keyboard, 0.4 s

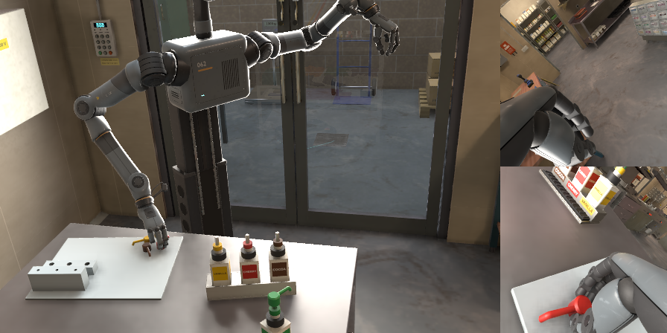R -387 1005 1523, 1 100 0, 45 0 -89, 22, tips 17 27 123, 25 66 125, 6 66 124, -13 40 65. L 464 475 1893, 0 100 0, -87 0 49, 5, tips 17 -36 124, 24 -57 125, 6 -57 125, -13 -40 67. Base. Camera 1906, -3 43 90, 100 7 0

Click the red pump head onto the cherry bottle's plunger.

R> d18 r28 s15 q3 x16 thumb 0 3 -2 index -1 -2 -1 middle 0 -2 -1 ring 0 0 -3
